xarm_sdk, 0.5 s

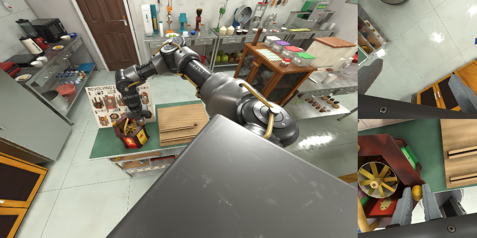R 554 -244 172, 0 0 -100, -62 -79 0, 17. L 483 409 498, 0 0 -100, 0 100 0, 110. Base. Head -49 51. Camera 100 -58 748, 41 -48 -78, -76 -65 0
right.set_servo_cartesian([554.1, -244.3, 171.9, 179.8, 0.1, -38.0])
right.set_gripper_position(133)
left.set_servo_cartesian([483.2, 409.2, 498.3, -180.0, 0.0, -180.0])
left.set_gripper_position(850)
base.move(0.0, 0.0, 0.0)
head.move(-49.4, 51.1)

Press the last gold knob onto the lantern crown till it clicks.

right.set_servo_cartesian([553.4, -244.8, 158.9, 180.0, -0.2, -38.0])
right.set_gripper_position(1)
left.set_servo_cartesian([483.2, 409.1, 498.3, -180.0, 0.0, -180.0])
